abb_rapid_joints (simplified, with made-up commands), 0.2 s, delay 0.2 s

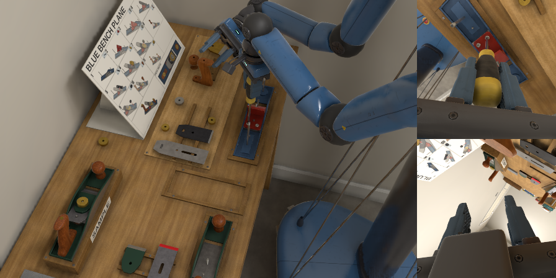R joints 40 6 79 76 -88 42, 518 -303 170, 64 73 -25, -66 35 -66, 50. L joints -51 24 85 0 -110 -101, 392 -169 181, 0 0 -100, 47 -88 0, 30. Torso joints 845. Base. Camera 456 839 1269, 4 -60 -80, -100 -6 0
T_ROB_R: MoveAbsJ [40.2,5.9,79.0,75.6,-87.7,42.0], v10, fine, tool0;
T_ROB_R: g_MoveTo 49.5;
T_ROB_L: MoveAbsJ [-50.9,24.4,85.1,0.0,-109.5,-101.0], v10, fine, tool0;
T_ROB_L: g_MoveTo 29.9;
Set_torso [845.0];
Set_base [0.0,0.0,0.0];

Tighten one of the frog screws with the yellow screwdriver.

T_ROB_L: MoveAbsJ [-51.0,24.5,85.0,0.1,-109.5,-47.0], v10, fine, tool0;
T_ROB_L: g_MoveTo 1.1;
Set_base [-0.1,0.1,0.0];
